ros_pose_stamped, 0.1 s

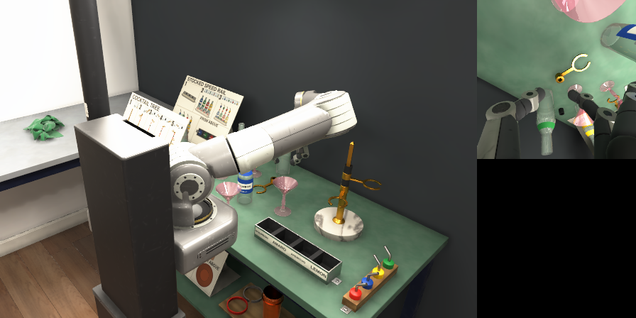R 689 197 134, 9 32 -94, -76 64 15, 43, tips 0 -34 175, 30 125 157, 0 32 178, -30 123 159. Base. Camera -441 -671 879, 63 62 -47, 72 -70 3
pose: {position: {x: 0.6895, y: 0.1966, z: 0.1337}, orientation: {x: -0.407, y: 0.898, z: 0.129, w: 0.107}}
gripper: {position: 0.0425}
thumb: {thumb_x: 0.0000, thumb_y: -0.0336, thumb_z: 0.1755}
index: {index_x: 0.0303, index_y: 0.1250, index_z: 0.1568}
middle: {middle_x: 0.0000, middle_y: 0.0322, middle_z: 0.1779}
ring: {ring_x: -0.0303, ring_y: 0.1225, ring_z: 0.1590}
base: {forward: 0.0000, left: 0.0000, turn_left: 0.000}

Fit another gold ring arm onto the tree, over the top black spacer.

pose: {position: {x: 0.6929, y: 0.2185, z: 0.1009}, orientation: {x: -0.464, y: 0.866, z: 0.146, w: 0.116}}
gripper: {position: 0.0428}
thumb: {thumb_x: 0.0000, thumb_y: -0.0338, thumb_z: 0.1754}
index: {index_x: 0.0303, index_y: 0.1249, index_z: 0.1570}
middle: {middle_x: 0.0000, middle_y: 0.0315, middle_z: 0.1778}
ring: {ring_x: -0.0303, ring_y: 0.1249, ring_z: 0.1567}
base: {forward: 0.0001, left: 0.0000, turn_left: 0.000}
